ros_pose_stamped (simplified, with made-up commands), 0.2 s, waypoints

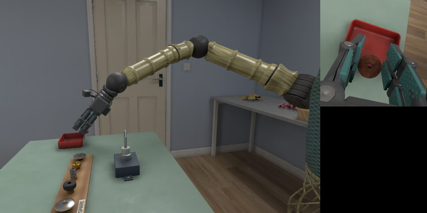R 1014 -407 73, 65 -3 -76, -2 -100 2, 38. Camera 931 462 313, -28 -94 -19, -96 28 0
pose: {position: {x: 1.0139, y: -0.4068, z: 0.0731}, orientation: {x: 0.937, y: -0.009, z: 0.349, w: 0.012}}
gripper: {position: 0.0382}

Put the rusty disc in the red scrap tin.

pose: {position: {x: 1.0159, y: -0.4072, z: 0.0771}, orientation: {x: 0.937, y: -0.008, z: 0.350, w: 0.010}}
gripper: {position: 0.0324}
